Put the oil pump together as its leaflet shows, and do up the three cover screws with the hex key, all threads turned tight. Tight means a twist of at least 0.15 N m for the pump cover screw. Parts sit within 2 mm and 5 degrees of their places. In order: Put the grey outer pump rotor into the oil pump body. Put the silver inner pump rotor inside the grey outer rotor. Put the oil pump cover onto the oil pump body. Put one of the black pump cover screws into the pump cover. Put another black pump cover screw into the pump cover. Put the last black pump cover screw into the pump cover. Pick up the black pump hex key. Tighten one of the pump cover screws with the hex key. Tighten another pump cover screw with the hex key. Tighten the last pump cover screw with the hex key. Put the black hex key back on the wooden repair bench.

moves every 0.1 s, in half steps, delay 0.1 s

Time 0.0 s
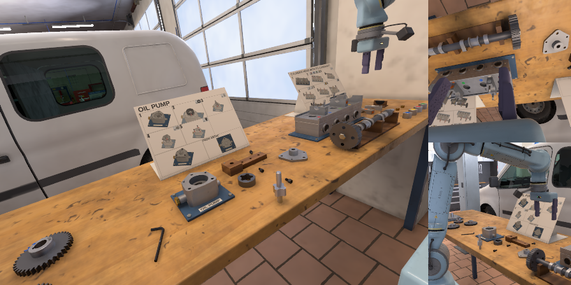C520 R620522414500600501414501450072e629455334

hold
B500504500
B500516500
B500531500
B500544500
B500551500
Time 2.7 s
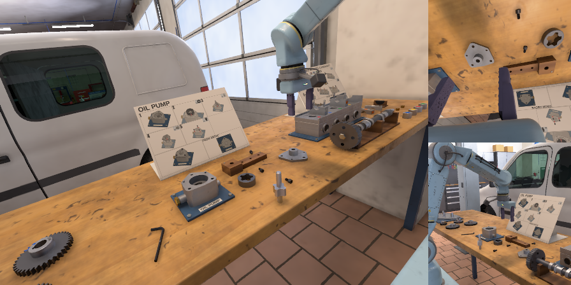C520 R546542386500600501413501450067e584459324

R410564480
R410566480
R412566481
R414568481
R416570482500502500500
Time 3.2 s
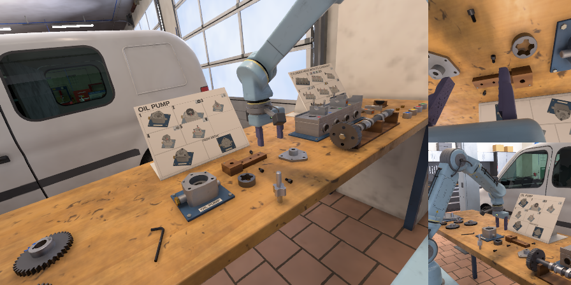C520 R522560381500600501413501451067e569467334

R422572483
R437566486
R459554491
R480530496
R494512499
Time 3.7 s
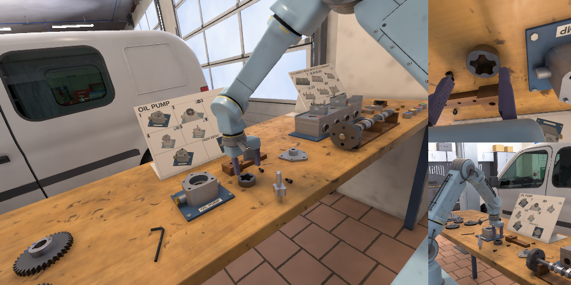C520 R505577378501600500412501452067e555475340

hold
hold
hold
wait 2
R502498500
hold
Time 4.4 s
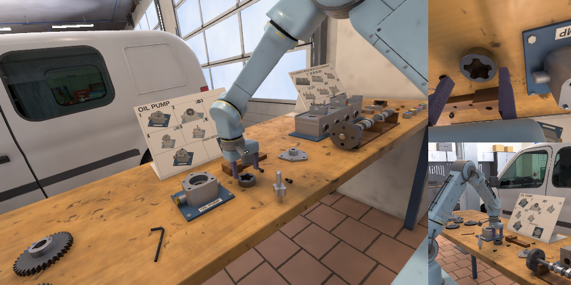C520 R505578378500600501412501452067e556475340

hold
hold
R502514502
R501528506
R503528507
R503518505
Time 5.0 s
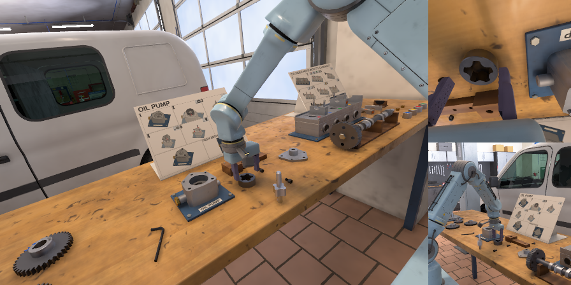C520 R505581379500600500412501452067e554477342

R503510503
hold
hold
R500500500500500502460
R500500500500500502460
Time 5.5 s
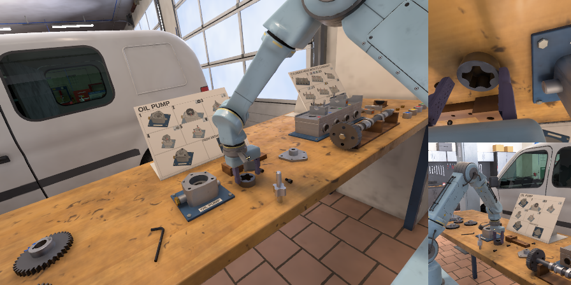C520 R506583379500600501412500452067e554478343

R500500500500500500460
R500500500500500500460
R500500500500500500490
R500500500500500500490
R500500500500500500490
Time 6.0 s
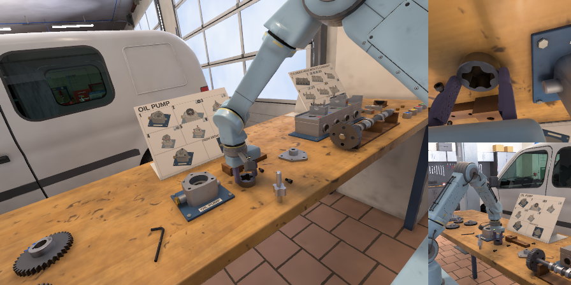C520 R506583379500600500412500452054e554478343

hold
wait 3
R488464497
R475428493500502500500
R454418486
R436430482500504498500
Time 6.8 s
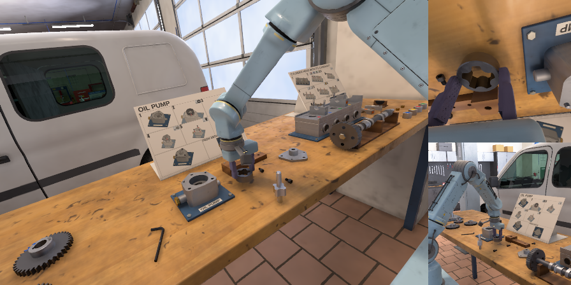C520 R502573378499600500412500453054e555475338

R419444478500506498500
R411458475500506500500
R407480474500506500500
R409494474500506502500
R425510478
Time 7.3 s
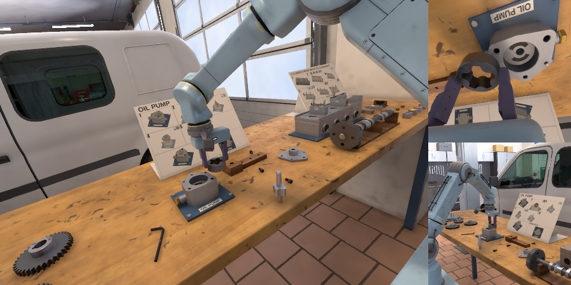C520 R480562372500600500410500457054e543480335

R452522487500502500500
R477518495
hold
R500498500
hold
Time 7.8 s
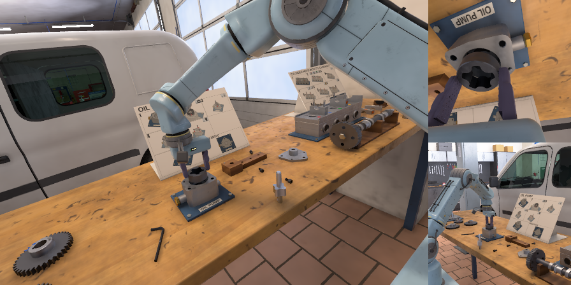C520 R470566370500600500409500459054e538485335

hold
R500504498
R500508498
R500510500502502500500
R502512500
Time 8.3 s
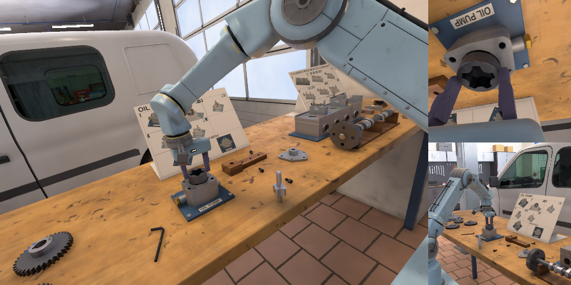C520 R470567369499600501409500459054e537485335

R500518500500500500500
R500524500
R500518500
hold
hold
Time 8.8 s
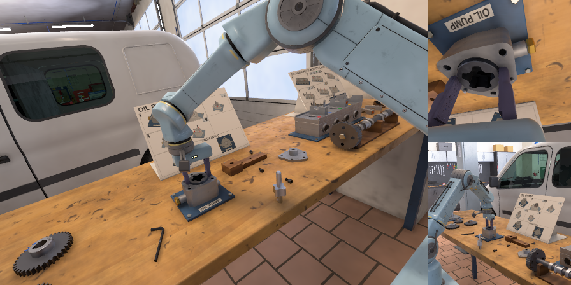C520 R470571369500600501409500459054e536486336

R500502500500500502510
R498502500500500502507
R500502500
hold
hold
